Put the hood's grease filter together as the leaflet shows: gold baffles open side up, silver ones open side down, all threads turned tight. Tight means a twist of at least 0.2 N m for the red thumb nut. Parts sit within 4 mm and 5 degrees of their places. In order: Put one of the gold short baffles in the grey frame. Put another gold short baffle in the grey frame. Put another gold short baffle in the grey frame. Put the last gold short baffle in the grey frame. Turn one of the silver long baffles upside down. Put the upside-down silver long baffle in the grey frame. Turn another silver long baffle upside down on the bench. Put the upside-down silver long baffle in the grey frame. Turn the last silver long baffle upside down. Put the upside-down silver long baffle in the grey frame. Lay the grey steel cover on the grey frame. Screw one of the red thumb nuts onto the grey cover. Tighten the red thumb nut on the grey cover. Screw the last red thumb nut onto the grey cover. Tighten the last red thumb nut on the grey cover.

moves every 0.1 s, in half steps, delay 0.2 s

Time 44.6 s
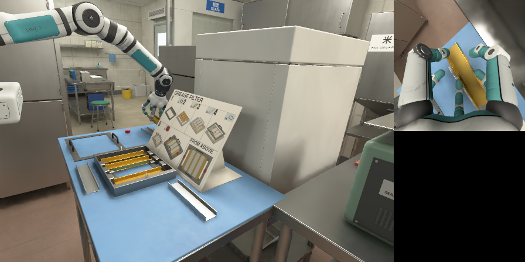C518 R438575551469585542543552426071t500457646i541487646m526535646r474535647l460487647e397467462

R466454392506532510500
R472456383505536509500m495498499r505498499
R478464377504538507500m494498499
R485472374501542504500
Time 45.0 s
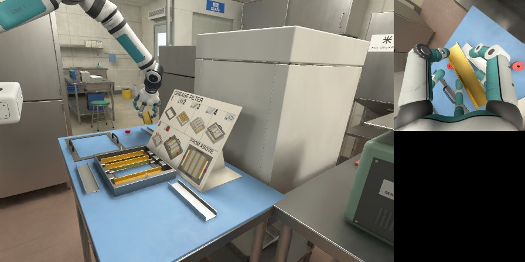C518 R431565531472580553521559422071t500457646i541487646m526536647r474535647l459487647e392445448

R492480373500544503500r506499498
R498484371499546498500m494498499
R504490371496546498500
R509496372493546498500
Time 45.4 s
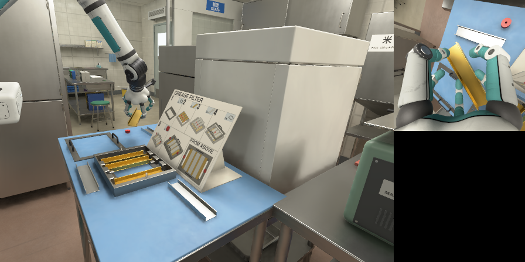C518 R428559505487578562494562421071t500457646i541487646m526535647r474535647l459487647e384429432

R518504375492548496500
R526510379492548496500r506499499
R532518384489548496500m493497498
R541526387486546499500
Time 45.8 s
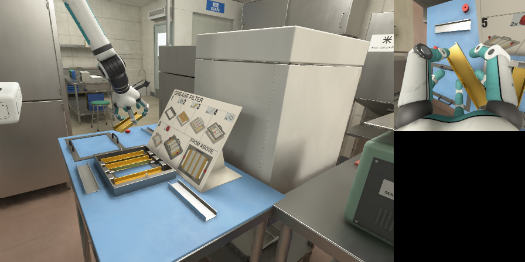C518 R431558478511580560469560426071t500457646i541487646m526535647r474535646l459487647e376421419

R548534389484544500500r507499499
R555540391484544503500r507499500
R555544398484542503500
R547548416486534502500
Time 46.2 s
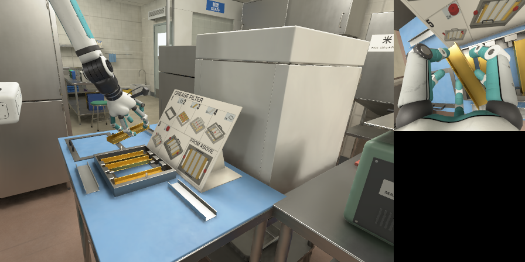C518 R440563453530584546445554436070t500457646i541487646m526534646r474535646l459487647e377420412

R535552439490524501500r508498499
R520552468494514500500m493499499
R509544489
R504524499
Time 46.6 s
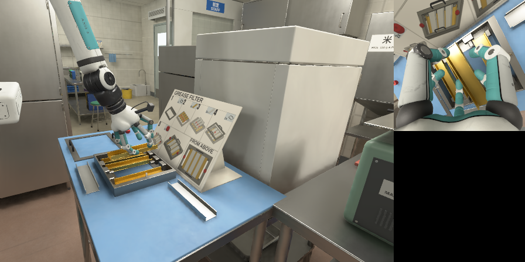C518 R450574435537588530430548447071t500457646i541487646m526534646r474535647l459487647e387425410

Rr508498498
Rm492499499
hold
Rr508498498
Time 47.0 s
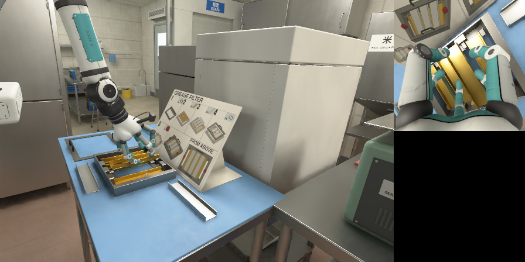C518 R451580433538588528429547449071t500457646i541487646m526534646r474535647l459487647e393429410

hold
R498500501
R497500503
hold
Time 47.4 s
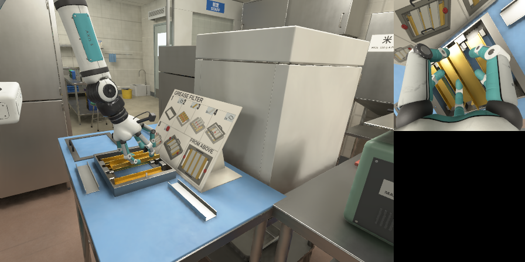C518 R451580433539588528429547449070t500457646i541487646m526535647r475534647l459487647e393429411

hold
Rm491498498
R497504500497498503500
R496510498
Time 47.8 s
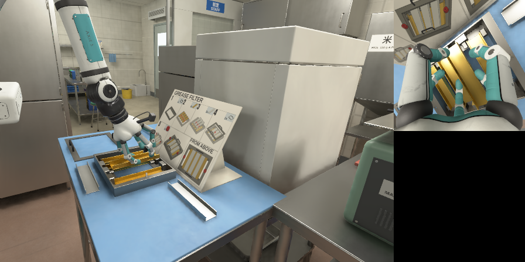C518 R451581434539588528429547449070t500457646i541487646m526535647r475534647l459487647e393430411

R496518498497500503500
R497522497
R499522498m491499499r509499499
R499522498
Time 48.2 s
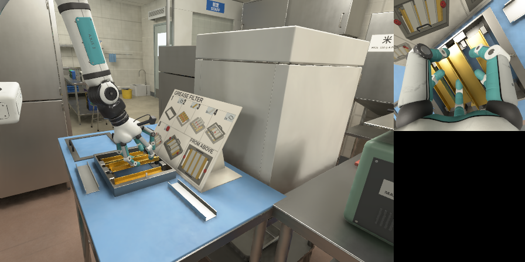C518 R451584434537589526428545447070t500457646i541487646m526534646r474535647l459487647e394431412

R499518498
R497514500m490499498r509498498
R499508498m490498498
R499508498
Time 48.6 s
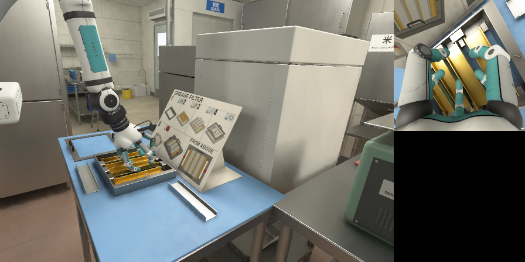C518 R451589434537589526428545447071t500457646i541487646m526535647r474535647l459487647e399435413

hold
Rr509498498
hold
hold
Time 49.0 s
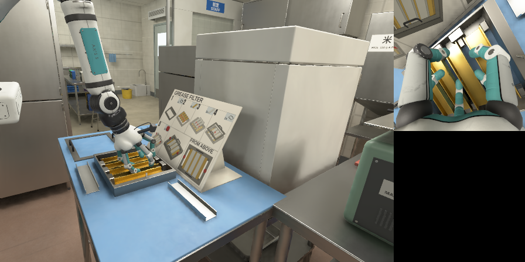C518 R451590434537589526428545447070t500457646i541487646m526535647r475534646l459487647e400436413

R500500500t500496500i504498500m493502498r506503499l496499500
R501498502502500499500t500493500i507497500m495506498r504506499l493498500
R501496502t500491500i509497500m498509499r501510499l491497500
R501496502m499509499r500509499
R500494500m500508500r500508500
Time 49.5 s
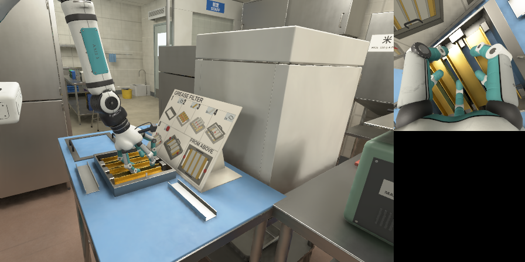C518 R451590434537589526428545447077t500452646i545485647m526538646r474537646l455485647e400436413

R500492500r499507500
R497490500m501505500r498505500
R498488501m500503500r499504500
hold
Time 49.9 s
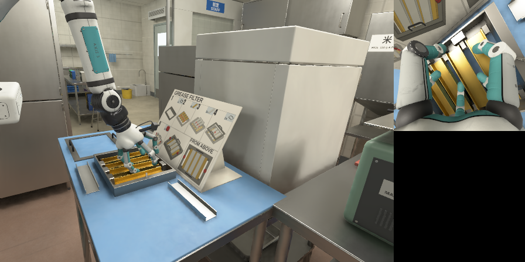C518 R452588434537589526428545447090t500447646i550484646m527546646r473546646l450484647e399435413

Rm503497501r497497501
Rm504496501r497496501
Rr499496500
R499494498m502498500r497497500
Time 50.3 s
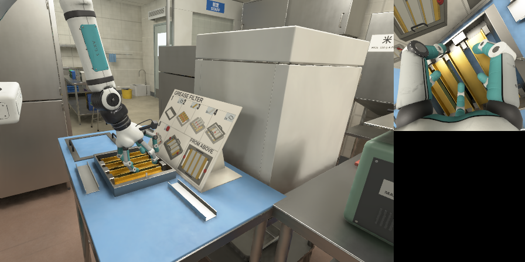C518 R452587435537589526428545447092t500447646i550484646m529546646r471547646l450484647e398434413

R499482498m502498500r497497500
R500468497500502500500m501499500
R506462492500510503500r499500500
R516464484500520506500r500501500
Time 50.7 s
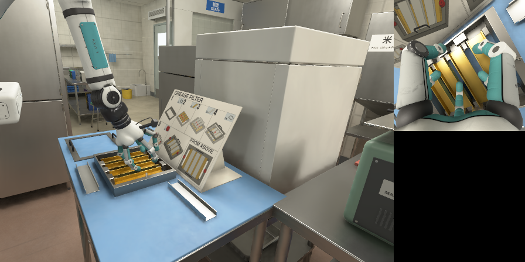C518 R452585435537589526428545447090t500447646i550484646m531543647r469542646l450484647e397433413

R529474473494534508500
R541484465489546509500
R544490463491554508500
R547490460497556505500
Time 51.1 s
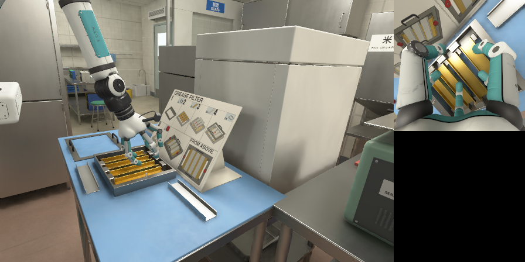C518 R457579430537591517417541461090t500447646i550484646m532543647r469543646l450484647e392429412

R548488457500558503500
R548490457500560500500
R549492456497562497500
R552492456496564495500
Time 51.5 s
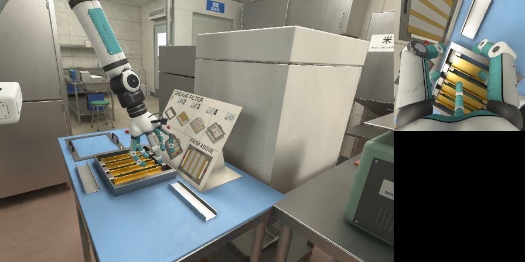C518 R467577421536593499407536498090t500447646i550484646m532543647r469543646l450484647e394430413

R555494454494570492500
R561496448491578489500
R561504451491576486500
R553512455493568482500
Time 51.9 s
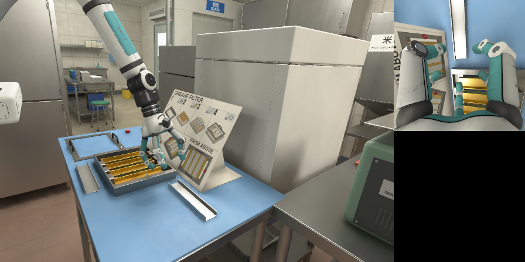C518 R480576409533591475422541548090t500447646i550484646m532543647r469543646l450484647e401437414

R534524469494546487500
R516534484496522493500
R503526495
R500510500499502498500
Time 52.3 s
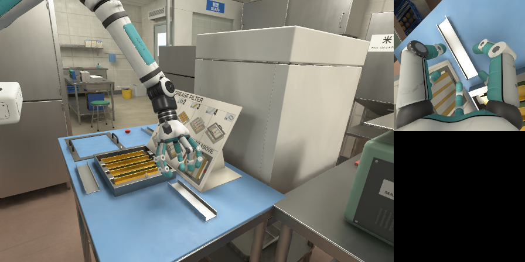C518 R488580402529587461447549569090t500447646i550484646m532543647r469543646l450484647e407444415

R498498501
hold
hold
hold
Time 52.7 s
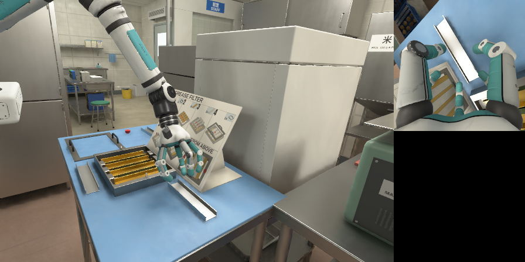C518 R488583402529587460448550570090t500447646i550484646m532543647r469543646l450484647e409447416

R496516498
R496534498
R499540498
R499532498
R497518500
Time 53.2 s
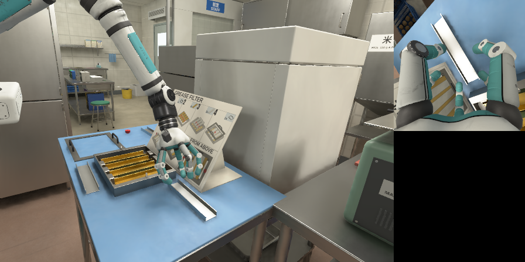C518 R488586402529587460448550570090t500447646i550484646m532543647r469543646l450484647e411449416

hold
hold
hold
R499500498m499501500
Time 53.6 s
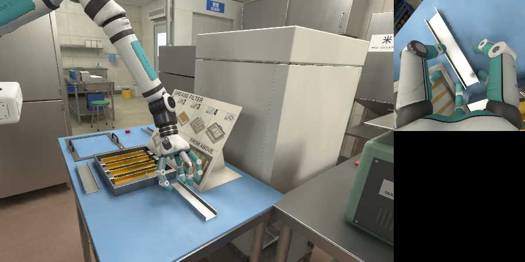C518 R488591402529587460448550569089t500447646i550484646m532542647r469542646l450484647e413452417

Rt500501500i498500500m498499500r501499500l502501500
R497500500t500505500i495501500m496497500r503496500l505502500
R496498501m497496500
R496498501t500505500i495502500m497496500r503497500l505501500
R497498503t500504500i495502500m497496500r503497500l505501500
R495500504t500504500m497496500r503497500l504501500
R495500504i496501499m498497499l504501499
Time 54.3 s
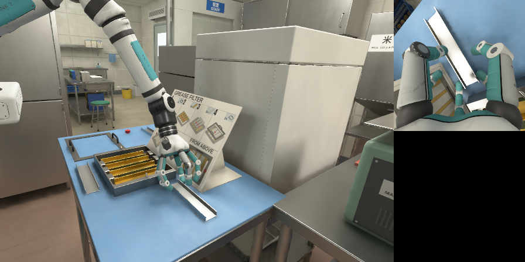C518 R488591403529587460448550570079t500452646i545485647m528538647r472539646l455485647e413452417

Rt500502499i496501499m497496499r503496499l504502499
Rt500504499i495502499m496495499r504495499l506502499
hold
hold
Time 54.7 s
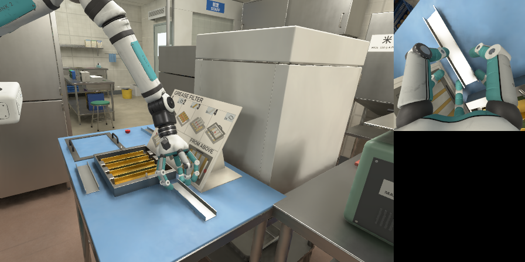C518 R487591403529587460448550569073t500456646i541487646m527535646r473536646l459487646e413452417

Rt500498501i503499501m499503501r501502501l496499501
hold
Rm499504501r502503501
R494490505
